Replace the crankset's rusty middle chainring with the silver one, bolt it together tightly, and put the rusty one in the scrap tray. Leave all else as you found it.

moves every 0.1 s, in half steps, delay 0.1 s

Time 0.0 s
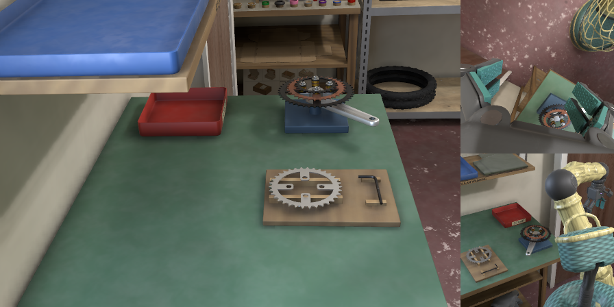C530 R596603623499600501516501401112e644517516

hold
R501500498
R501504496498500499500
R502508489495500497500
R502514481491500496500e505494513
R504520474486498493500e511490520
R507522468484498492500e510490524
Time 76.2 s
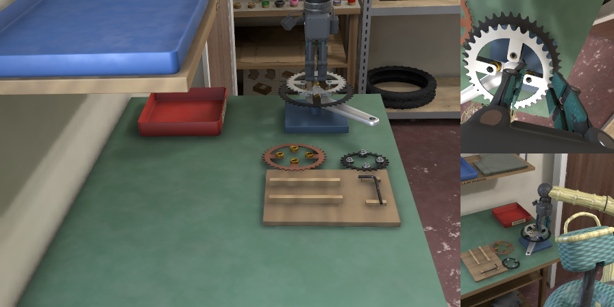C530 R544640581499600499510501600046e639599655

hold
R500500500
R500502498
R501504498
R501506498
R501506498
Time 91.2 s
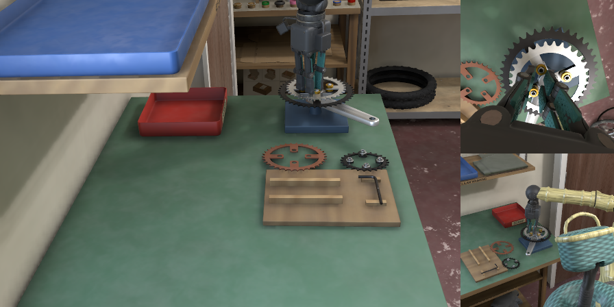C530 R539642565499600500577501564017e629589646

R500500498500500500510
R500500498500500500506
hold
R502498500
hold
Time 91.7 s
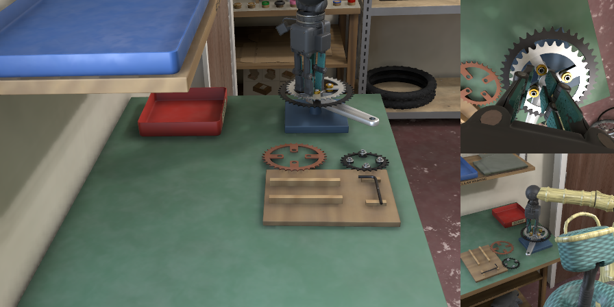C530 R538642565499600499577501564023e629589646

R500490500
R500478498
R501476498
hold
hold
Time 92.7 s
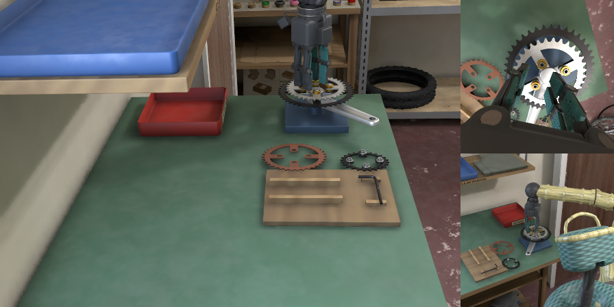C530 R540638563500600499579500561052e629587645

R535496424495532497540e486486483
R540510410495538497530e482482478
R542522403493542498500e479480474
R546530400493542498500e479482474
R546534402491542498500e476482471
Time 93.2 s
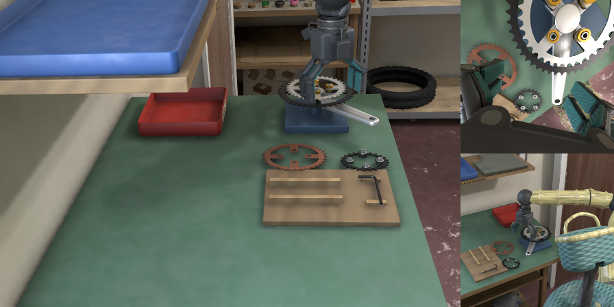C530 R550640541502600494595500532108e625582639

R544542403491542498500e474486469
R541546408491540498500
R534550422491532498500
R527550440494526499500
R517544461496518501500
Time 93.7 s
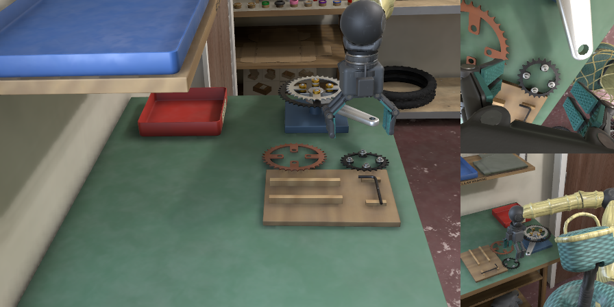C530 R560652518500599488600499498108e618577630

R511532479496508501500
R504516491498502500500e494510501
hold
hold
hold
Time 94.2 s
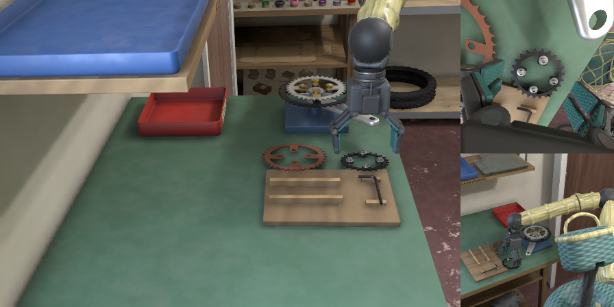C530 R562658514499599487600500491108e615578628

R502516500
R500534500
R500538498
R500526498498500500500
R500512500
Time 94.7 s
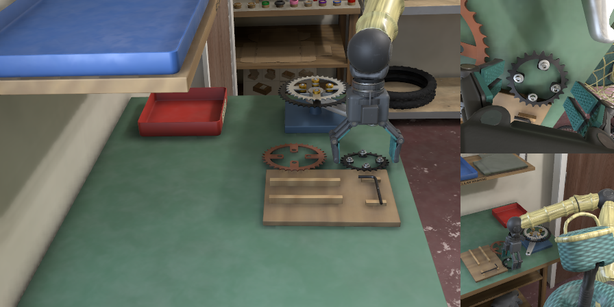C530 R562664513499599486600500491108e614579627

R500504502
hold
hold
R501498498500500500486
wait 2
R500500500
hold
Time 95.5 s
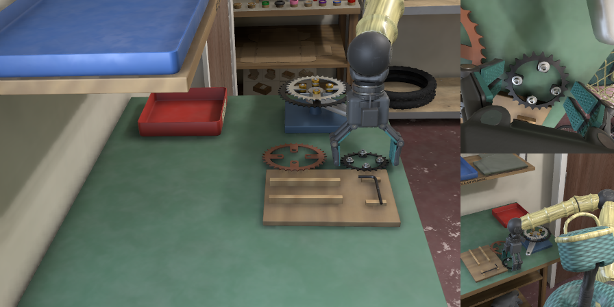C530 R562665514499599486600500491108e613580628

hold
hold
hold
R500498498
R500492498
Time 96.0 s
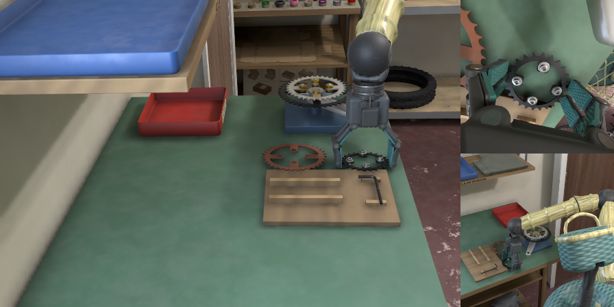C530 R562665514499599486600500491099e614580628

R500484500
R499470506e510494506
R495456514501500504500e515496513
R490434527497502521500e544492537
R487418540491504539500e573498565
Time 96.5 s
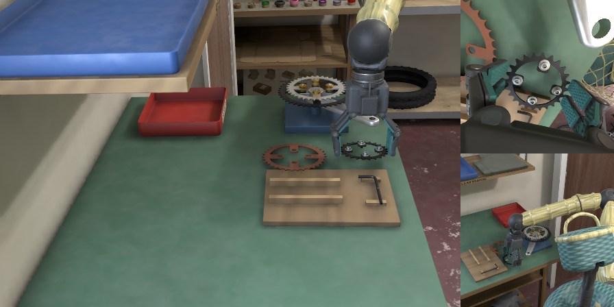C530 R561658516496599486600503491099e616579629

R485418555482502544500e590532591
R479430567473500540500
R472444579473500533500
R467464594484500520500
R461482604500502500500
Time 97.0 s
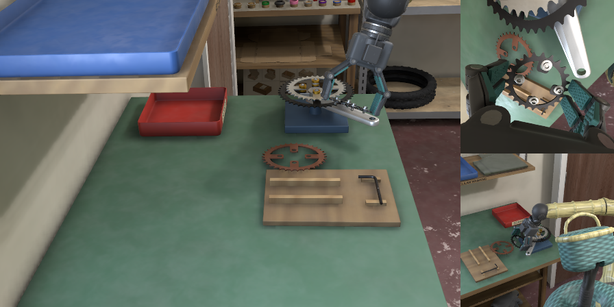C530 R555639534463587468593535486099e639590652

R459494611523502474500e500502500
R461498610540500453500e461458466
R464504599547500446500e439434443
R470508581542500453500e438440441
R481512556526500473500
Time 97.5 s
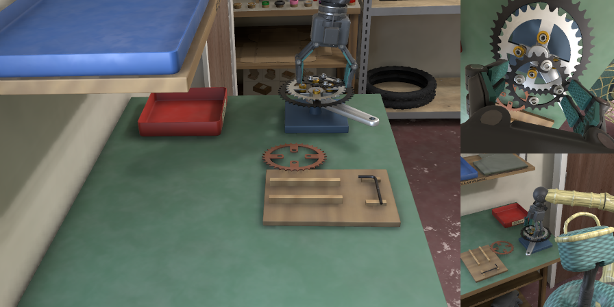C530 R545638563492599491599507491099e639589652

R490514533512502491500
R497508513
R500500500502500500500
hold
hold
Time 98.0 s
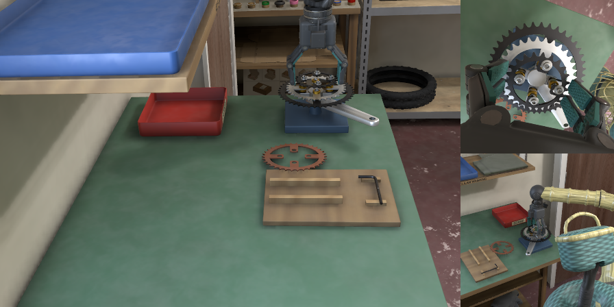C530 R543641569500600499600500491099e635586648

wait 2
R500498498
hold
R497502497
R497504495
R497504497
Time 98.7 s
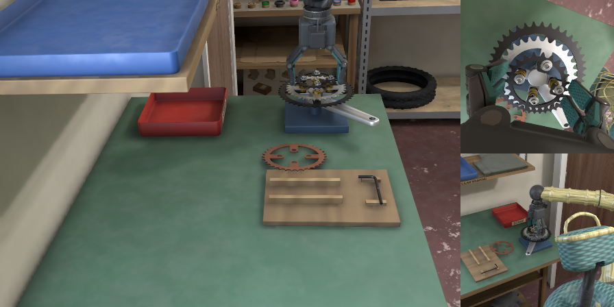C530 R543641569500600499600500491099e634586648

R500504498
R504504501
R507502502
hold
hold
